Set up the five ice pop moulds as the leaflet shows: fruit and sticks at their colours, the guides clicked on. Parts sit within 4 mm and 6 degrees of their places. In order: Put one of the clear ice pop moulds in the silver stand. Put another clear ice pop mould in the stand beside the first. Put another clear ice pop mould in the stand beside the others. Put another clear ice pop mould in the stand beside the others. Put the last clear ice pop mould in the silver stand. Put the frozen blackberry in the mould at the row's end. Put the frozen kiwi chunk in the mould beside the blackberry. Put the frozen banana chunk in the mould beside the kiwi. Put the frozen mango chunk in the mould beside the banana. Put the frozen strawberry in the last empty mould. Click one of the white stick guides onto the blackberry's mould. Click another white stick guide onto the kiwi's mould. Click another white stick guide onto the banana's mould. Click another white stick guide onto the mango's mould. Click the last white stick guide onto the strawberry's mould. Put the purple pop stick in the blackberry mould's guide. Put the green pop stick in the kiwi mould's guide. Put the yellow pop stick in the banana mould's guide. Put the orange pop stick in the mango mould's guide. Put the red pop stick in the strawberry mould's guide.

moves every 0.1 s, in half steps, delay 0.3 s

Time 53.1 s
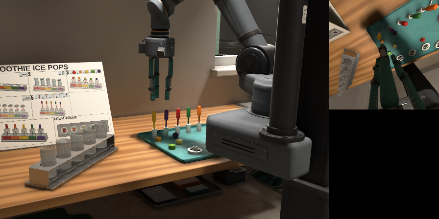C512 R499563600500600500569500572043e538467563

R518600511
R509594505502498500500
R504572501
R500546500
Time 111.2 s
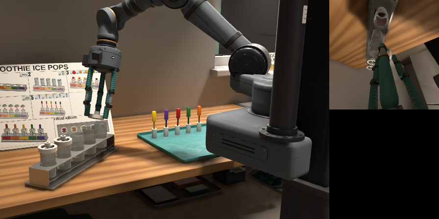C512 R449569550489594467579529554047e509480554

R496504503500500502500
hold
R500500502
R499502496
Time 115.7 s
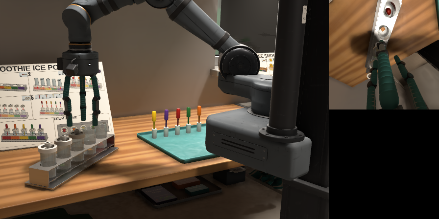C512 R442570540500600501578500562067e498479535

R616522543500492498500
R616520543500492498500
R618520542500492498500
R618520542500490498500
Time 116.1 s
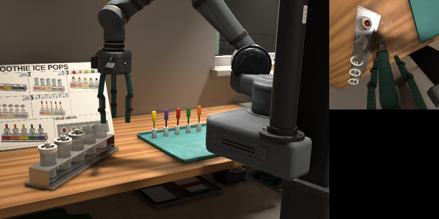C512 R463571548499600500575500566067e518470541

R616520543498490498500e578492522
R614520543498490498500
R616522543500490498500
R616522541500490498500
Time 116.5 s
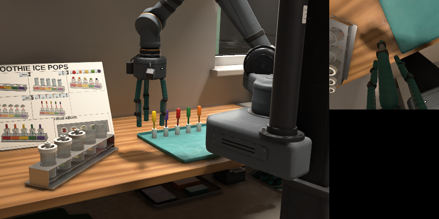C512 R492576559499600501569500572067e536465546

R616520543500490498500
R616520545500490498500
R614520543500490500500
R614520541500492500500
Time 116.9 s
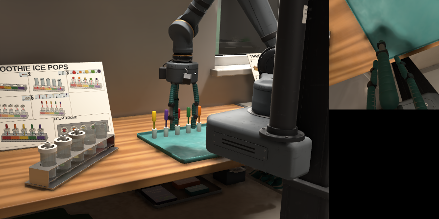C512 R513580567499600500564500577067e552463551

R616520541502492498500
R616520543502492498500
R614522543500492498500
R612522543500492498500
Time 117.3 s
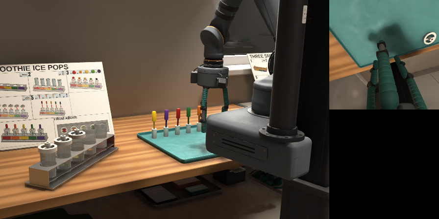C512 R542585578499600499558501582067e566463555

R605520540502492498500
R593516536
R569510528502496500500
R543508518
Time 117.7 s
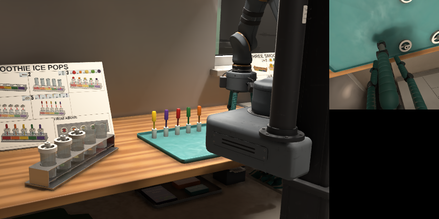C512 R564590587499600499553501585067e580466562

R522504509
hold
hold
hold
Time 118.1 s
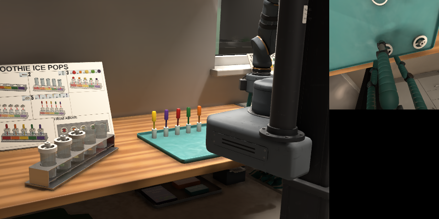C512 R582593594499600500549501587067e590468566

hold
hold
R502516500
R502534500e499524520
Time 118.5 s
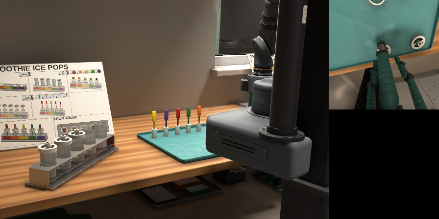C512 R584593594500600500549500587067e590468566

R502540500
R502534500500500500469
R500518500
R500506500
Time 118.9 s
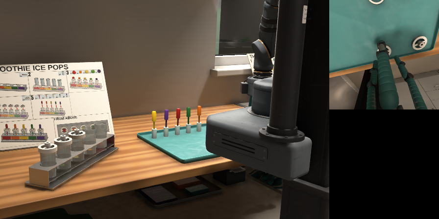C512 R584597594500600500550500587067e590471568

hold
hold
hold
hold
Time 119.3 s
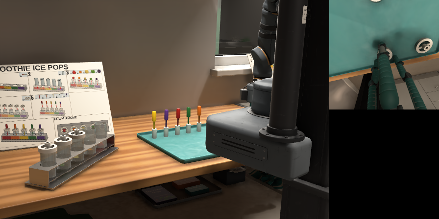C512 R584601594500600500550500587058e589474571

hold
R500496500
R500480500
R498460500
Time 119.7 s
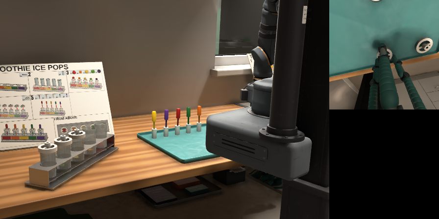C512 R584601594500600500550500587047e589474571

R488432498
R475410494
R449406488500494498500
R424416480498490498500
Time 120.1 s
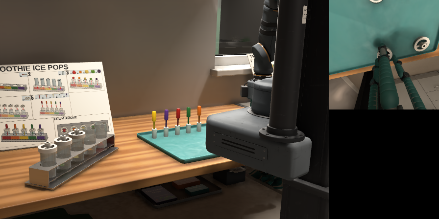C512 R584598594500600500550500587047e590471568

R401442473498486500500
R386468469498484500500
R379486466498482500500
R375492467498482500500
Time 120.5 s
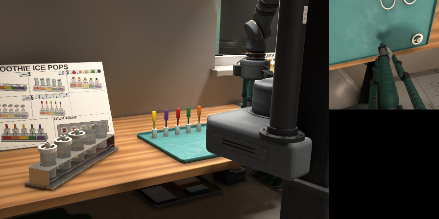C512 R574578591500600501547499588047e587461553

R375494465498480502500
R377496465500480502500
R379496466500480502500
R377494467498480502500e432512503
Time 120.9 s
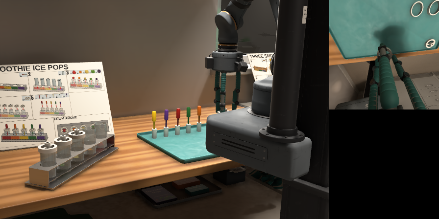C512 R548573584501600500535499594047e575459550

R377494467498478502500e428518503
R379496466500478502500
R379496466502478502500
R377496467506480501500
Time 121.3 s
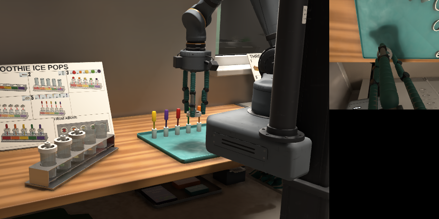C512 R522572576501600500521500598047e559461551

R378494469515480504500
R378494471523480505500
R378494471529480504500
R378494471531482503500
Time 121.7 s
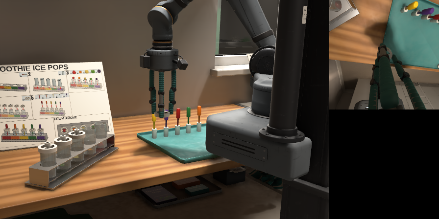C512 R498571569501600501506499600047e540465549

R378494471531482501500
R380496472531484501500
R386500473527486502500
R399506477522490501500
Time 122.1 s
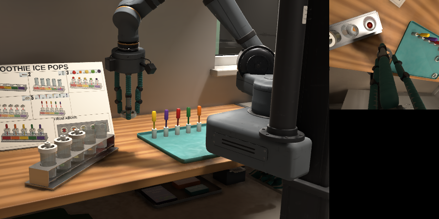C512 R468569561498598520490480597047e521469540

R431512485514492502500
R460518492
R484512500
hold
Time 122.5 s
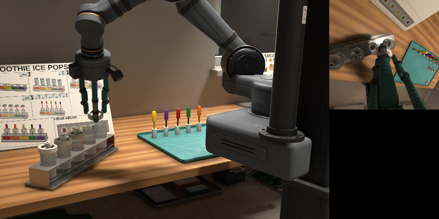C512 R444569555496593538481462591047e501477529

R500500500
hold
R504502497
R512508486500506500500
